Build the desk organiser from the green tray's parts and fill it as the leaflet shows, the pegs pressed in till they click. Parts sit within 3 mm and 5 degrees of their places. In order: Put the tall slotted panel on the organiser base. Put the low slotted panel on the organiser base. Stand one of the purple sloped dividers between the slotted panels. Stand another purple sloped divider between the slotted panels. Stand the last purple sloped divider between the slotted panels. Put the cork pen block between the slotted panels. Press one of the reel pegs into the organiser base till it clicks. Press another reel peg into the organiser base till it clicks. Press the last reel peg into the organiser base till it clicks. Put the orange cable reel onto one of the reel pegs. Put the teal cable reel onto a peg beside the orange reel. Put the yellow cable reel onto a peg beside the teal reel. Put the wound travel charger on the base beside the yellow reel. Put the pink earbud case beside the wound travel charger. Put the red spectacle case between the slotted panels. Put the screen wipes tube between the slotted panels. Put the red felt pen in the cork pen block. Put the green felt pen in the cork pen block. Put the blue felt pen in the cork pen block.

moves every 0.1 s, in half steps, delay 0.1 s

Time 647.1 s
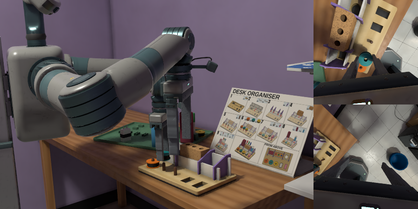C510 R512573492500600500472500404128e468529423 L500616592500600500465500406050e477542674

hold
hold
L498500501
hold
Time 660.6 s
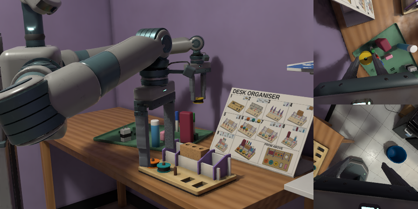C510 R497573473500600500457500410128e443529412 L543584706500600500415501447049e459525713

L467506374498484499500
L463512360498482499500
L461514354498478499500e510508493
L459516351498478501500e519506485
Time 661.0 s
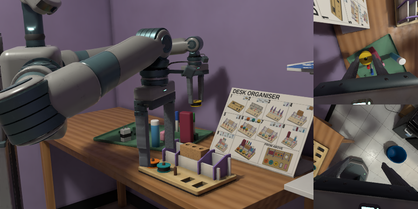C510 R497573473500600500457500410128e443529412 L539585688501600501420501440049e457525714

L459516351498476501500e527504477
Re504500501 L459516351498476501500e533506472
L459516351498476501500e539508465
L459516351498476501500e543504460
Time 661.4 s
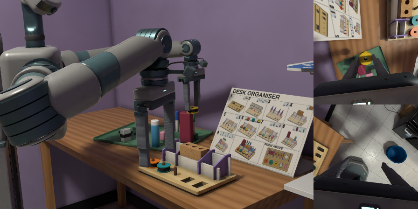C510 R497573473500600500457500410128e443529412 L533588665500600501428501431049e460526711

L459516351498476501500e549510454
L459516351498474499500e553510446
L459516351498474499500e554512443
L459520351498476499500e559508432
